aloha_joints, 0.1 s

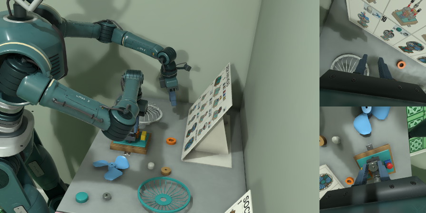R joints 64 8 -82 92 -116 95 13, 393 43 93, 0 0 -100, -93 37 0, 29. L joints 75 38 -85 77 -109 74 -138, 586 238 112, 21 1 -98, 3 -100 0, 32. Torso joints 445. Base. Camera 273 -1269 882, 15 87 -46, 99 -13 8
[1.307, 0.671, -1.480, 1.339, -1.894, 1.292, -2.414, 0.29, 1.110, 0.133, -1.426, 1.598, -2.022, 1.653, 0.224, 0.27, 0.445, 0.000, 0.000, 0.000]

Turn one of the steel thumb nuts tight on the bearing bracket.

[1.307, 0.671, -1.480, 1.339, -1.894, 1.292, -2.413, 0.29, 1.164, 0.138, -1.487, 1.598, -1.969, 1.605, -0.232, 0.27, 0.445, 0.000, 0.000, 0.000]
